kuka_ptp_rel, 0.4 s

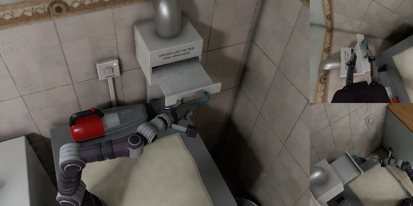R joints 27 7 17 88 -41 19 56, 372 81 384, 79 51 -35, 1 -59 -81, 29. Camera 106 -420 1044, 21 62 -75, 94 -33 -1

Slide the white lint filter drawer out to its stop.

END
